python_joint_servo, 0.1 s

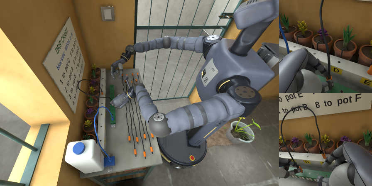R joints 69 34 -73 72 107 -38 21, 662 -53 156, -19 73 -65, 97 25 0, 8, tips 15 30 124, 15 64 125, 6 43 74, -10 40 66, -21 39 60. L joints 76 24 -102 91 22 -82 155, 657 103 67, 56 -26 -79, -51 -86 -7, 1, tips 17 -36 124, 16 -59 126, 7 -45 62, -10 -43 55, -22 -42 51. Torso joints 660. Base. Camera 445 585 751, 5 -66 -75, -99 -14 6
right.servo_j([1.206, 0.599, -1.278, 1.258, 1.866, -0.666, 0.364])
right.gripper.move(0.008)
right.move_thumb(0.015, 0.030, 0.124)
right.move_index(0.015, 0.064, 0.125)
right.move_middle(0.006, 0.043, 0.074)
right.move_ring(-0.010, 0.040, 0.066)
right.move_little(-0.021, 0.039, 0.060)
left.servo_j([1.329, 0.421, -1.788, 1.590, 0.378, -1.430, 2.704])
left.gripper.move(0.001)
left.move_thumb(0.017, -0.036, 0.124)
left.move_index(0.016, -0.059, 0.126)
left.move_middle(0.007, -0.045, 0.062)
left.move_ring(-0.010, -0.043, 0.055)
left.move_little(-0.022, -0.042, 0.051)
torso.move(0.660)
base.move(0.000, 0.000, 0.000)

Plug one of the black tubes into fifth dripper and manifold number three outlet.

right.servo_j([1.206, 0.599, -1.277, 1.258, 1.867, -0.667, 0.363])
right.gripper.move(0.009)
right.move_index(0.016, 0.064, 0.125)
right.move_middle(0.006, 0.044, 0.074)
left.servo_j([1.322, 0.424, -1.790, 1.584, 0.371, -1.423, 2.707])
left.gripper.move(0.000)
left.move_thumb(0.017, -0.050, 0.120)
left.move_index(0.018, -0.043, 0.120)
left.move_middle(0.007, -0.045, 0.063)
left.move_ring(-0.010, -0.044, 0.055)
left.move_little(-0.021, -0.041, 0.051)
